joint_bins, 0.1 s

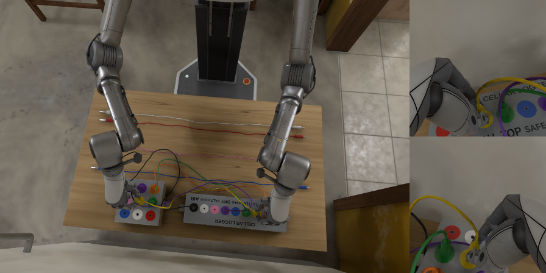R joints 37 27 -27 82 28 -63 49, 782 -214 102, 6 32 -95, 99 -17 1, 0, tips 17 39 134, 18 63 135, 7 47 74, -11 43 66. L joints 35 12 -11 76 16 -65 35, 783 195 72, 6 -32 -94, -98 -18 0, 0, tips 17 -41 134, 17 -62 135, 6 -48 75, -11 -44 66. Torso joints 832. Base. Camera 851 27 1045, -31 -4 -95, -10 99 -1

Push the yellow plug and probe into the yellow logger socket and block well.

127 127 128 126 127 130 128 0 128 128 127 128 128 128 128 128 127 128 129 127 128 128 128 126 128 130 128 1 128 128 128 128 128 128 128 128 127 128 127 127 128 128 128 128
